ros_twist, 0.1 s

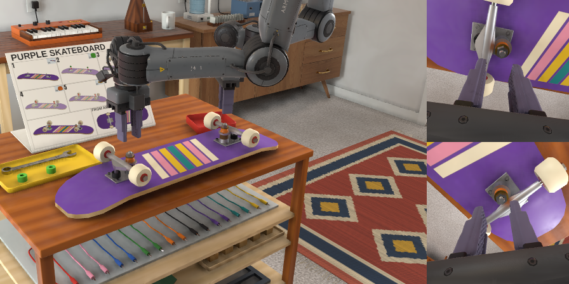R 260 -19 897, 0 0 -100, 53 -85 0, 32. L 415 273 897, 0 0 -100, -47 -88 0, 32. Base. Camera -157 1337 1411, 29 -87 -40, -94 -33 4

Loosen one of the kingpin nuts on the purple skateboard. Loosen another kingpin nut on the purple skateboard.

right_twist: {linear: {x: -0.004, y: -0.003, z: -0.049}, angular: {x: 0.00, y: 0.00, z: 0.00}}
right_gripper: {position: 0.032}
left_twist: {linear: {x: 0.002, y: 0.000, z: -0.057}, angular: {x: 0.00, y: 0.00, z: 0.00}}
left_gripper: {position: 0.032}
cmd_vel: {linear: {x: 0.000, y: 0.000}, angular: {z: 0.00}}
